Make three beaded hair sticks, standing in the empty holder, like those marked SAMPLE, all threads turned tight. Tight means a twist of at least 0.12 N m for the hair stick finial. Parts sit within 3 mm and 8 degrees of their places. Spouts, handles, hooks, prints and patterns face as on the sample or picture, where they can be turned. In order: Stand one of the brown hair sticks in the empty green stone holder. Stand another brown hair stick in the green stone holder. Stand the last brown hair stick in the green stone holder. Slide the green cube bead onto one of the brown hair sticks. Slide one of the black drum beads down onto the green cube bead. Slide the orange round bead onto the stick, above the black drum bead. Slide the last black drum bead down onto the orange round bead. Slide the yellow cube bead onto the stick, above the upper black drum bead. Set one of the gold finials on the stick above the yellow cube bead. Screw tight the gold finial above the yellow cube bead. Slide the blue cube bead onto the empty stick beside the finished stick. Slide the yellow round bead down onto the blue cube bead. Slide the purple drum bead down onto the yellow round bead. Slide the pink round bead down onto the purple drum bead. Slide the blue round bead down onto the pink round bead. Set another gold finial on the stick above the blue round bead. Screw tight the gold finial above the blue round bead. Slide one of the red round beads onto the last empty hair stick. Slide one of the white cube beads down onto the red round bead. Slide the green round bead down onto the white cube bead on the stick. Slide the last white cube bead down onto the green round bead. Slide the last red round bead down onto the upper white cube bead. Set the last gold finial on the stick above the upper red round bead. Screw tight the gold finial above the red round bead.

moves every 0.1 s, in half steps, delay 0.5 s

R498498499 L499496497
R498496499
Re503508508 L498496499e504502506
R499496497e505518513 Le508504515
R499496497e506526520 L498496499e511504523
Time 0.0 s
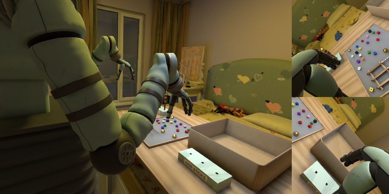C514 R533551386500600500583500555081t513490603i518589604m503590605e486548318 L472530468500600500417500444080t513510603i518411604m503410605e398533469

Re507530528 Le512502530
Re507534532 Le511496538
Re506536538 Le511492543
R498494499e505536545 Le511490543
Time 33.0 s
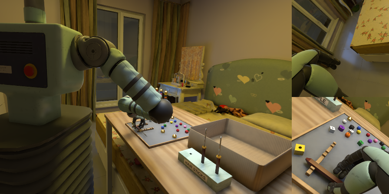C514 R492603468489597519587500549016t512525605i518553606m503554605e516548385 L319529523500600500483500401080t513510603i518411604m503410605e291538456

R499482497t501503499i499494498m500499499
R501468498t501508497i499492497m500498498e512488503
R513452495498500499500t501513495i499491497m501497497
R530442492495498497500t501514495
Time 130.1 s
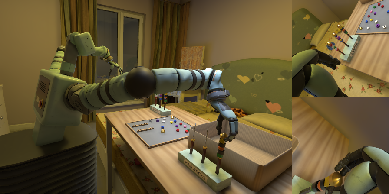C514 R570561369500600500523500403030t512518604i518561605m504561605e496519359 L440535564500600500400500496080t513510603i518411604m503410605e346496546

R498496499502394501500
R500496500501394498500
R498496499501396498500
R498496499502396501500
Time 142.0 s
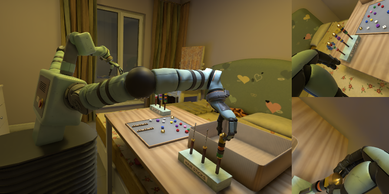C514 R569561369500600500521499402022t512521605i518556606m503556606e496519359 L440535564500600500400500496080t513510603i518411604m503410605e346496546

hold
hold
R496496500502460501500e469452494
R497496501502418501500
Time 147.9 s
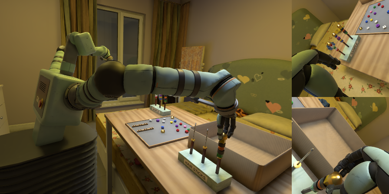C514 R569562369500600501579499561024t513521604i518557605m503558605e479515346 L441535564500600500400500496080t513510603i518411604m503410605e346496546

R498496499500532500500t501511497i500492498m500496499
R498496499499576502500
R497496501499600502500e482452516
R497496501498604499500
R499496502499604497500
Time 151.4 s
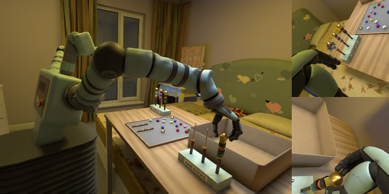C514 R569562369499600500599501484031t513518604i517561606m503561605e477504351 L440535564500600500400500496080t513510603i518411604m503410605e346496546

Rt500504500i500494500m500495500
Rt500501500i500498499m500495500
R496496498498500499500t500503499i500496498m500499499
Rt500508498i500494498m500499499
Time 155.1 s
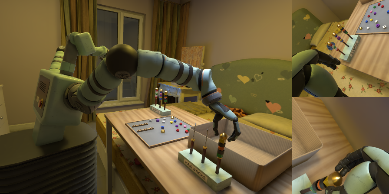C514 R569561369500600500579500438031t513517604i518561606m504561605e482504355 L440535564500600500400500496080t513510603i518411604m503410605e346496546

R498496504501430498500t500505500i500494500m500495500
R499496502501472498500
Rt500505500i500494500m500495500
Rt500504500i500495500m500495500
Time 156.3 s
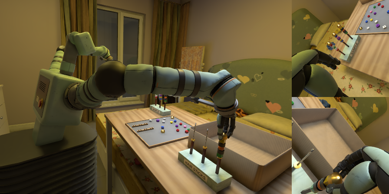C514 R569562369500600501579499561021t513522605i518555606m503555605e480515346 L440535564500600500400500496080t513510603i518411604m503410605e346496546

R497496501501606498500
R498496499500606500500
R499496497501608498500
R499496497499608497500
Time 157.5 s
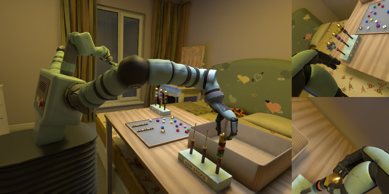C514 R570562370500600500534500406019t512523604i518554605m503555605e493514359 L440536564500600500400500496080t513510603i518411604m503410605e346496546

R498498499t500497500
Ri500504500m500502500
Ri500502500m500502500
hold
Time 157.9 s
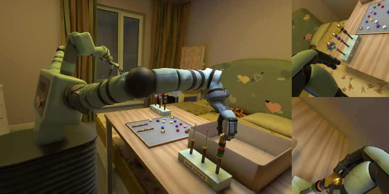C514 R569561369500600500521500402022t512521604i518556606m503556605e496518359 L440535564500600500400500496080t513510603i518411604m503410605e346496546

hold
R496496500500460500500e469452494
R496496500500418500500
R495494497500400500500e429430482
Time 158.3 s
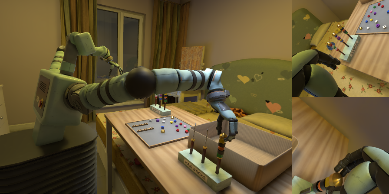C514 R570562369500600500521500402029t512518604i518560606m503560605e496519359 L440536564500600500400500496080t513510603i518411604m503410605e346496546

R495494497502394501500
R496496498502392501500e444486464
R496496498503392499500
R496498498503390499500
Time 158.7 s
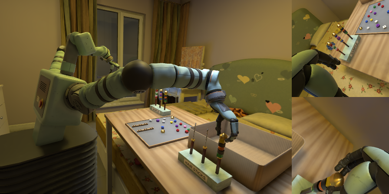C514 R570562369500600500541500409031t512518604i518561606m503561605e494514358 L441536564500600500400500496080t513510603i518411604m503410605e346496546

R498496499501392498500
R500496500501392498500
R499496502500394500500t501501500i499497499m500499500
R498496504501428498500t501504500i499494499m500496500
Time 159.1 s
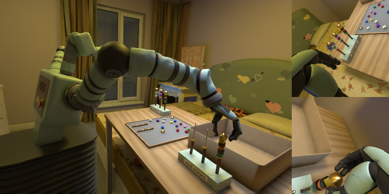C514 R569561369499600500594501466031t512518604i518561606m503561605e479503353 L440535564500600500400500496080t513510603i518411604m503410605e346496546

R496496503501472498500i500495500
R496494500t500504500i500496500m500496500
Rt500503500i500496500m500496500
Rt500499500i500498500m500496500
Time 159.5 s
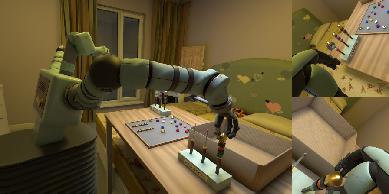C514 R569562369500600500589500546030t512518604i518561606m503561605e476512346 L440535564500600500400500496080t513510603i518411604m503410605e346496546

Rt500501500i500499500m500501500
Rt500505499i500498499m500501500
Rt501510498i500495499m500499500
Rm500498499
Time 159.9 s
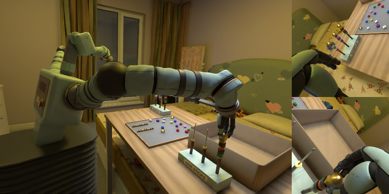C514 R569562369500600500577500564022t513522604i518556605m503557605e480516346 L440535564500600500400500496080t513510603i518411604m503410605e346496546

R496496500500502500500t501509498i499494498m500497499
R496498498500536500500i499493498m500496499
R498498499498580499500t501509498
R498496499498602499500t501510497i500493498e478452514
R497496501500606500500
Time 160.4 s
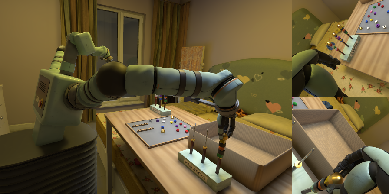C514 R569562369500600500577500564020t513523604i518555605m503556605e480516346 L440535564500600500400500496080t513510603i518411604m503410605e346496546

R499498502500606500500
R500498500501608498500t502510498
R499496497501608498500
R499496497499608497500e562530527
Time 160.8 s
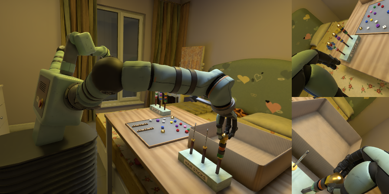C514 R569562369500600500592500538019t512523604i518554605m503555605e477511346 L440535564500600500400500496080t513510603i518411604m503410605e346496546

R499496497498608499500
R496496498500604500500t502509498i499494499
R495498496500570500500t501504499i500497499m500499499
R495498496500528500500t500499500i500500499m500501500
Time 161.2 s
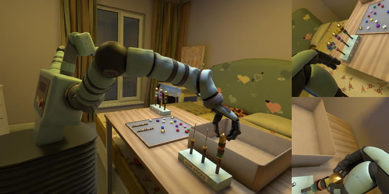C514 R569562369499600500591501460018t512523604i518554605m503555605e479503353 L440536564500600500400500496080t513510603i518411604m503410605e346496546

Rt500499500i500501500
Rt500499500i500502500m500502500
Rt500498500i500503500m500503500
R496498498t500496500i500504500m500504500
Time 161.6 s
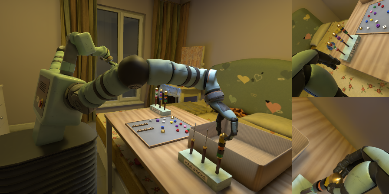C514 R570561370500600500534500406019t512523604i518554605m503555605e493514359 L440536564500600500400500496080t513510603i518411604m503410605e346496546

Ri500504500
hold
Ri500502500
Rm501501500
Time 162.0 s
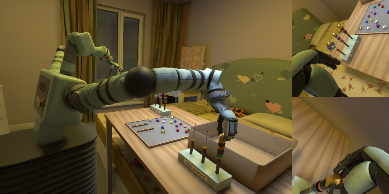C514 R570562369500600500522500403022t512522604i518555605m503557605e496518359 L440535564500600500400500496080t513510603i518411604m503410605e346496546

hold
Rt501500500
hold
hold
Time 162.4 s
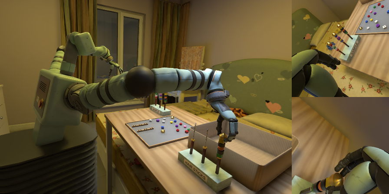C514 R570562369500600500522500403030t512518604i518560605m503561605e496518359 L440535564500600500400500496080t513510603i518411604m503410605e346496546

R496496500500460500500e471456495
R496496500500418500500
R492492498500398500500
R492492498500392500500e435462469
R496496498502390501500e446492461
R498500499502390501500
R498498499503390499500
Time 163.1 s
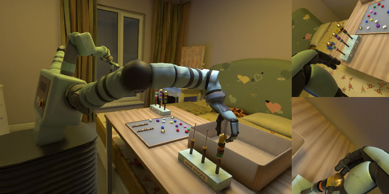C514 R570562369500600500542500409031t513518604i518561605m504561605e493514358 L441536564500600500400500496080t513510603i518411604m503410605e346496546

R498496499501390498500
R498496499501392498500
R497496501502394501500t500501500i499499500m500498500
R499494502501426498500t500505500i499496500m500495500
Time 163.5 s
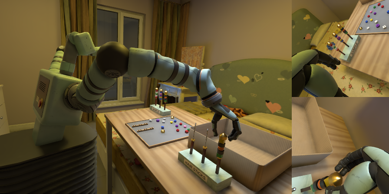C514 R569562369499600500595501468031t513518604i518561605m504561605e479504353 L440535564500600500400500496080t513510603i518411604m503410605e346496546

R499494502501470498500
Rt500504500i500496500m500495500
Rt500504500i500496500m500495500
Rt500499500i500496500
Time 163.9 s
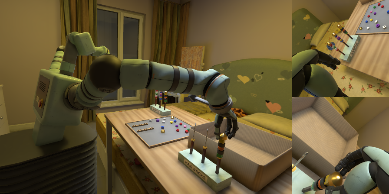C514 R569562369499600500588501548031t513518604i518561605m504561605e476512346 L440535564500600500400500496080t513510603i518411604m503410605e346496546

Rt499500500i501500500m500499500
Rt500506498i500498499m500498499
Rt501513496i500495498m500497498
Rt501517496i499492498m500495498
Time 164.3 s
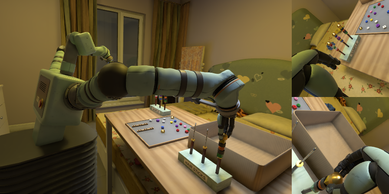C514 R569562369500600500574500567022t513522604i517557605m504556605e481516346 L440536564500600500400500496080t513510603i518411604m503410605e346496546

R496496500500502500500t501514496
R496496498498538499500t500509498i500494499m500496499
R498498499498582499500
R497496501500604500500t501510497m500495498e477452511
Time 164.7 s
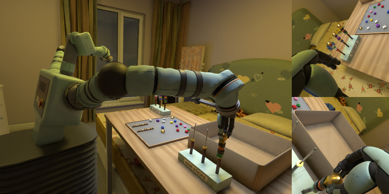C514 R569562369500600500574500567020t513522604i518555605m504555606e481516346 L440535564500600500400500496080t513510603i518411604m503410605e346496546

R499496502500608500500t502512497i499493498
R502498501499608497500t502513496i499492497m500494497
R500498500499610497500
R498496499501610498500m501495498
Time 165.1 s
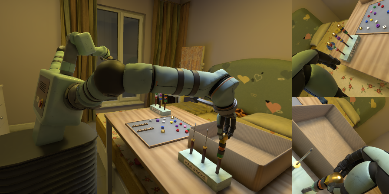C514 R569562369500600499587501550018t513524604i518555605m503555606e479515346 L440535564500600500400500496080t513510603i518411604m503410605e346496546

R498496499501610498500
R498496499498606499500
R496496498498600499500
R495496496498574499500t502507498i500496499m500497499
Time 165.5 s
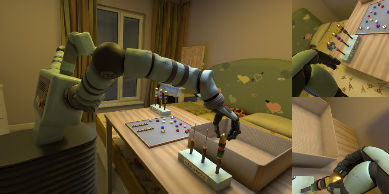C514 R569562369499600500596501471018t512524604i518554605m503555605e477504351 L440536564500600500400500496080t513510603i518411604m503410605e346496546

R495498496500534500500t501500500i499500500m500499500
Rt501499500i500501500m500501500
R492496498t501499500i500502500m500502500
Rt501499500i500502500m500503500
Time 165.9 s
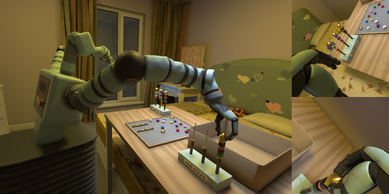C514 R570562370500600500544500410018t512524604i518554605m504555605e489508358 L440536564500600500400500496080t513510603i518411604m503410605e346496546

Rt501498500i500503500m500503500
Rt500497500i500504500m500503500
Ri500502500m500503500
Rt500498500i500501500
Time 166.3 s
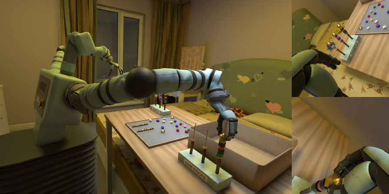C514 R570562369500600500522500402021t511521604i518555605m504556605e496519359 L440535564500600500400500496080t513510603i518411604m503410605e346496546

Rt501499500i500501500
hold
hold
R496496500500462500500e471456495
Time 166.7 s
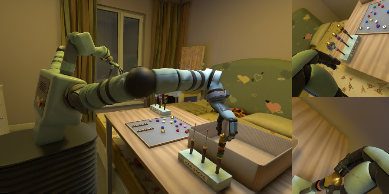C514 R570562369500600500522500402027t512519604i518559605m504559605e496519359 L440536564500600500400500496080t513510603i518411604m503410605e346496546

R497498501500422500500
R495494497501408498500
R495494497503406499500
R496496498502406501500
R498498499500406500500
R499498497500406500500
